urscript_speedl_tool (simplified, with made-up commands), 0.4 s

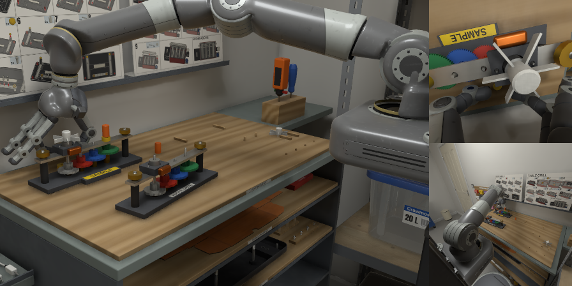R -366 436 1179, -11 99 3, -79 -7 -61, 32, tips 0 -29 158, 30 122 159, 0 26 160, -30 122 160. Base. Camera 1375, 1 32 95, 100 -4 0

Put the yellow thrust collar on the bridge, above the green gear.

speedl(in_tool([-0.018, -0.006, 0.050, 0.00, 0.00, 0.00]), a=5)
rq_move(205)
set_thumb([0.000, 0.004, 0.000])
set_index([0.000, -0.002, 0.002])
set_middle([0.000, -0.003, 0.000])
set_ring([0.000, 0.000, 0.000])
set_base([0.000, 0.000, 0.000])
